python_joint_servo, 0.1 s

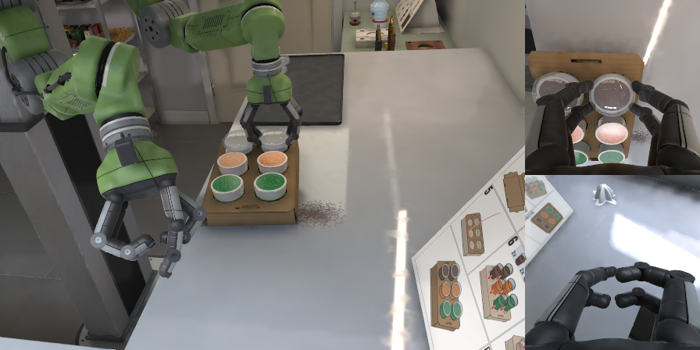R joints 36 -31 51 93 139 83 -91, 408 -528 181, 36 -61 -71, -87 -50 0, 0, tips 0 0 147, 18 11 108, -18 11 108, -18 -11 108. L joints -32 3 31 70 133 130 -10, 454 -34 70, 1 -1 -100, 100 9 1, 51, tips 19 33 146, 18 -34 145, -18 -33 145, -18 33 145. Torso joints 832. Base. Camera 618 -856 545, -20 80 -56, 98 17 -9
right.servo_j([0.634, -0.548, 0.885, 1.617, 2.419, 1.456, -1.584])
right.gripper.move(0.000)
right.move_thumb(0.000, 0.000, 0.147)
right.move_index(0.018, 0.011, 0.108)
right.move_middle(-0.018, 0.011, 0.108)
right.move_ring(-0.018, -0.011, 0.108)
left.servo_j([-0.552, 0.059, 0.538, 1.218, 2.322, 2.270, -0.174])
left.gripper.move(0.051)
left.move_thumb(0.019, 0.033, 0.146)
left.move_index(0.018, -0.034, 0.145)
left.move_middle(-0.018, -0.033, 0.145)
left.move_ring(-0.018, 0.033, 0.145)
torso.move(0.832)
base.move(0.000, 0.000, 0.000)

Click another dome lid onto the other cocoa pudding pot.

right.servo_j([0.634, -0.547, 0.888, 1.617, 2.416, 1.461, -1.586])
right.move_index(0.018, 0.011, 0.109)
left.servo_j([-0.552, 0.049, 0.542, 1.222, 2.316, 2.276, -0.178])
left.gripper.move(0.037)
left.move_thumb(0.018, 0.018, 0.143)
left.move_index(0.018, -0.009, 0.140)
left.move_middle(-0.018, -0.009, 0.140)
left.move_ring(-0.018, 0.010, 0.140)
torso.move(0.831)
